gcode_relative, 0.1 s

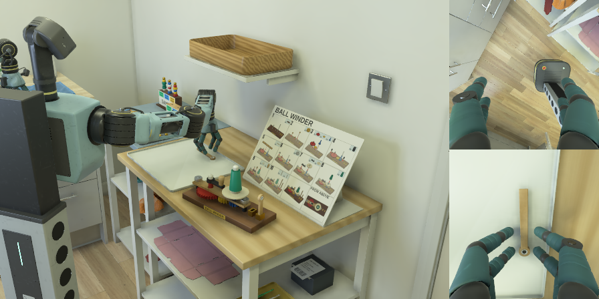R 618 -291 837, 0 -1 -100, 80 -60 1, 31, tips 18 -24 131, 19 23 132, -19 23 131, -19 -23 131. L 302 370 1046, 0 0 -100, 0 -100 0, 112, tips 19 66 131, 19 -66 131, -19 -66 131, -19 66 131. Base. Camera -1065 -976 1620, 86 31 -40, 34 -94 0

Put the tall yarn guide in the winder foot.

T1 G91 G1 X0.0 Y0.1 Z-6.0 A0.0 B0.0 C0.0 S19.9
